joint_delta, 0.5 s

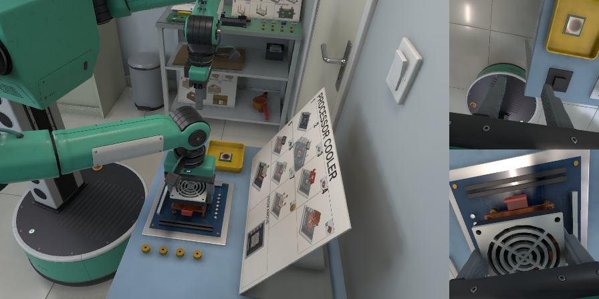R joints 92 37 -98 89 -89 84 -53, 652 -199 48, 0 -1 -100, -97 -26 0, 82. L joints 102 29 -96 103 100 -86 88, 552 73 139, 0 -1 -100, 26 -97 1, 48. Torso joints 511. Camera 909 -684 675, -26 71 -66, 93 37 4

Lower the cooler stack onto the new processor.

R490499497499492490501488 L500499500500500500500500
